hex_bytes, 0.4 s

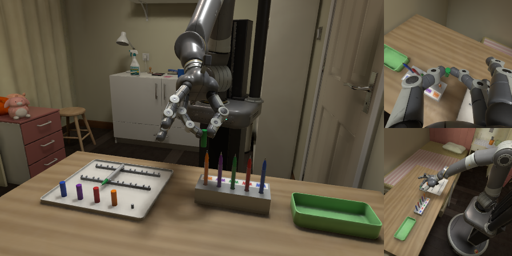R 32 197 578, 12 64 -76, -98 -7 -21, 8, tips 0 -18 175, 30 95 176, 0 14 177, -30 99 175. Camera 406, 1 32 95, 100 -2 0

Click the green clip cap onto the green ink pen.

85B5488199F2812667FFF800800800800800800800800800800800800
